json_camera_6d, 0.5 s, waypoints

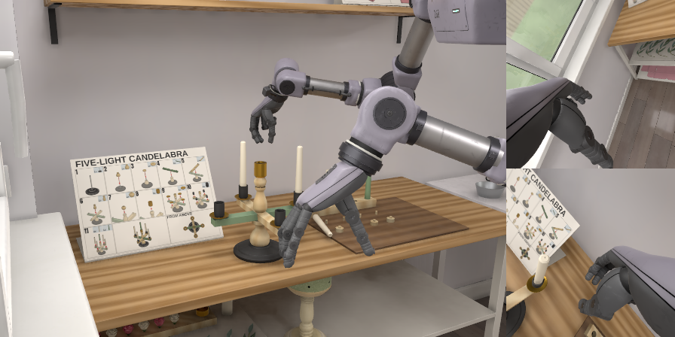R 36 -93 1560, 10 98 16, -68 -5 73, 35, tips 15 22 124, 23 72 125, 5 72 125, -11 40 66, -27 37 59. L 114 126 749, 13 99 8, 98 -12 -14, 96, tips 15 12 123, 26 -105 124, 5 -106 125, -16 -106 122, -40 -102 103. Base. Camera 618, 0 -97 -26
{"right": {"position": [0.036, -0.093, 1.560], "rotation": [-0.729, 0.177, -0.661, -0.677, -0.050, 0.734], "gripper": 0.035, "thumb": [0.015, 0.022, 0.124], "index": [0.023, 0.072, 0.125], "middle": [0.005, 0.072, 0.125], "ring": [-0.011, 0.040, 0.066], "little": [-0.027, 0.037, 0.059]}, "left": {"position": [0.114, 0.126, 0.749], "rotation": [0.133, -0.100, 0.986, 0.982, -0.119, -0.145], "gripper": 0.096, "thumb": [0.015, 0.012, 0.123], "index": [0.026, -0.105, 0.124], "middle": [0.005, -0.106, 0.125], "ring": [-0.016, -0.106, 0.122], "little": [-0.040, -0.102, 0.103]}, "base": [0.000, 0.000, 0.000]}

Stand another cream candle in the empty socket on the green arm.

{"right": {"position": [0.138, -0.056, 1.645], "rotation": [-0.996, 0.092, 0.004, -0.004, -0.093, 0.996], "gripper": 0.035, "thumb": [0.015, 0.022, 0.124], "index": [0.022, 0.072, 0.125], "middle": [0.005, 0.072, 0.125], "ring": [-0.011, 0.040, 0.066], "little": [-0.027, 0.037, 0.059]}, "left": {"position": [0.114, 0.126, 0.749], "rotation": [0.133, -0.099, 0.986, 0.982, -0.119, -0.144], "gripper": 0.096, "thumb": [0.015, 0.012, 0.123], "index": [0.026, -0.105, 0.124], "middle": [0.005, -0.106, 0.125], "ring": [-0.016, -0.106, 0.122], "little": [-0.040, -0.102, 0.103]}, "base": [0.000, 0.000, 0.000]}
